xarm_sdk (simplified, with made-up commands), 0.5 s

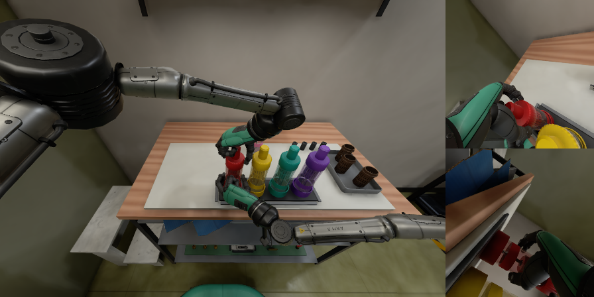R 438 -37 97, 99 0 -12, 0 100 -1, 50, tips 15 14 124, 23 79 125, 6 79 125, -10 43 56, -22 41 51. L 447 -39 193, 0 1 -100, -48 -87 -1, 55, tips 15 -9 125, 24 -79 125, 6 -80 126, -9 -41 66, -21 -39 60. Base. Head 0 38. Camera 117 0 522, 75 0 -67, 0 -100 0
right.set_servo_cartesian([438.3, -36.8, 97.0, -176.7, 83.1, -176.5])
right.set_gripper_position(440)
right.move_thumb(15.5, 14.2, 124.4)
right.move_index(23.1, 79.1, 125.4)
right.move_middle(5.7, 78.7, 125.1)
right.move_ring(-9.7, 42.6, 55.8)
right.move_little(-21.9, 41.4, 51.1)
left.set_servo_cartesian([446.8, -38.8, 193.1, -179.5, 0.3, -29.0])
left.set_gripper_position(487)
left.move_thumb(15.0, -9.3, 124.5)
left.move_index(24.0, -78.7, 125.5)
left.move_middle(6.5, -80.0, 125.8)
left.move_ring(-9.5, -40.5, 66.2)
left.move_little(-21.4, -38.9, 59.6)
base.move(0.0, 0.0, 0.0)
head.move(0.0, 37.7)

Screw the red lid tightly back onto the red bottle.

right.set_servo_cartesian([438.7, -36.8, 96.8, -176.9, 83.1, -176.7])
right.set_gripper_position(311)
right.move_thumb(19.4, 58.0, 109.8)
right.move_index(20.7, 55.5, 120.3)
right.move_middle(5.3, 56.1, 117.4)
right.move_ring(-9.9, 42.1, 56.2)
right.move_little(-21.4, 41.1, 51.8)
left.set_servo_cartesian([446.2, -37.7, 192.1, -179.7, 0.2, -71.3])
left.set_gripper_position(309)
left.move_thumb(18.4, -56.8, 110.6)
left.move_index(21.7, -55.5, 120.4)
left.move_middle(5.3, -56.6, 118.1)
left.move_ring(-10.3, -40.5, 62.2)
left.move_little(-20.4, -39.8, 55.6)
base.move(0.0, 0.1, 0.0)
